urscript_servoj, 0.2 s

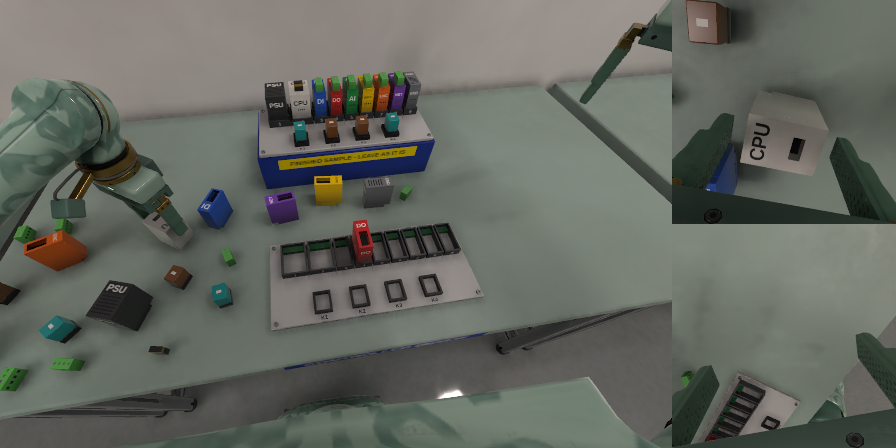R joints 124 73 -97 92 150 -136 115, 452 -469 251, 0 0 -100, -70 -71 0, 110. L joints 63 47 -50 105 121 -137 -114, 482 272 68, -1 0 -100, 53 85 0, 78. Torso joints 295. Base. Head -7 55. Camera 155 -9 469, 57 -7 -82, -12 -99 0
servoj([2.1710, 1.2812, -1.6918, 1.6026, 2.6107, -2.3823, 2.0154]) # right
rq_move(0) # right
servoj([1.0909, 0.8201, -0.8656, 1.8369, 2.1165, -2.3929, -1.9815]) # left
rq_move(75) # left
set_torso([0.295])
set_base([0.000, 0.000, 0.0000])
set_head([-0.1207, 0.9605])

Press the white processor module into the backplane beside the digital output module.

servoj([1.0385, 0.8085, -0.8425, 1.8343, 2.0506, -2.3643, -2.0176]) # left
